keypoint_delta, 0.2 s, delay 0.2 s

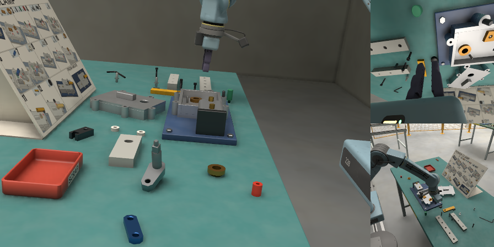R 76 215 1172, -7 100 0, 6 0 -100, 16. Base. Camera 317, 3 31 95, 100 -8 0

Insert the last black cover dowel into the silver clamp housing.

R454512588513500501509500501 B500500500
